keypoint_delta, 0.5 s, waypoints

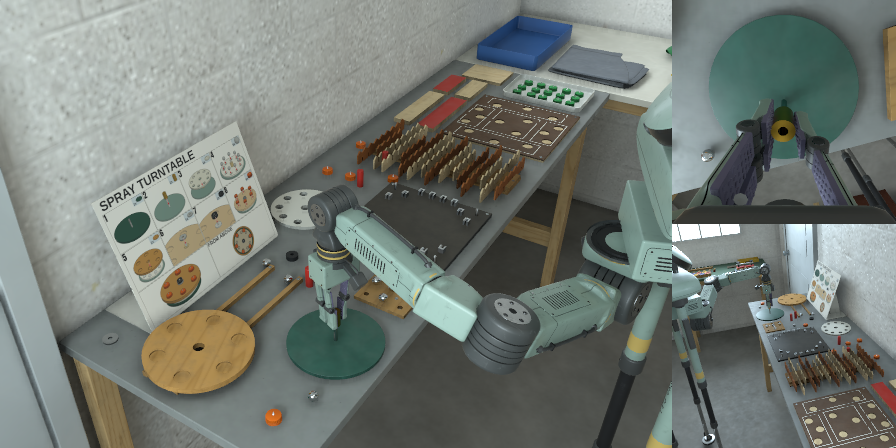R -9 911 1028, 0 100 0, 80 0 60, 20. Base. Camera 992, 0 56 83, 100 1 0

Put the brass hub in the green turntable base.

R500541500516501512485501489
